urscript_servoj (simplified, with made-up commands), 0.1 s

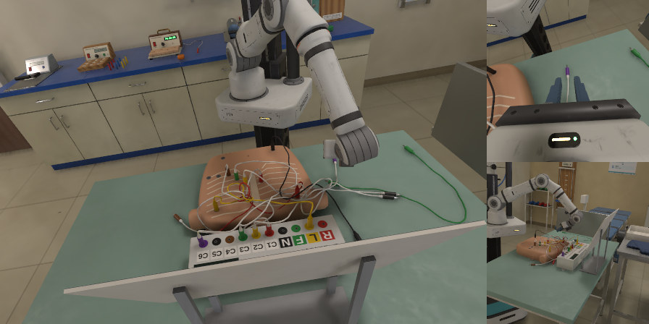R joints -47 56 80 23 90 21, 332 416 881, -74 -21 -64, -27 96 0, 24. Torso joints 499. Base. Camera 992 486 1374, -67 -41 -62, -42 90 -14
servoj([-0.8125, 0.9719, 1.3999, 0.4041, 1.5729, 0.3678])
rq_move(199)
set_torso([0.499])
set_base([0.000, 0.000, 0.0000])

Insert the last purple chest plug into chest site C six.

servoj([-0.8234, 1.0217, 1.4244, 0.4128, 1.5017, 0.3476])
set_base([0.000, 0.000, 0.0002])
